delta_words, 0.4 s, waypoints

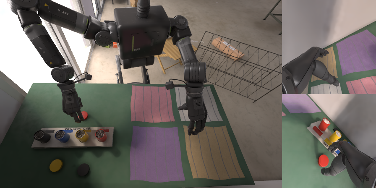R -279 661 309, 0 100 0, 25 0 -97, 71, tips 15 5 125, 24 90 125, 6 90 125, -10 40 66, -22 39 59. L 228 543 229, 0 100 1, -26 -1 97, 96, tips 15 12 123, 21 -106 124, 4 -106 125, -13 -107 122, -28 -104 102. Base. Camera 1529, 5 83 55, 100 -6 0

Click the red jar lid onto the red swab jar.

R down 22 near 1 tipaway 0 close 6t500501500i500499500m500498500r500500500l500500500 L left 1
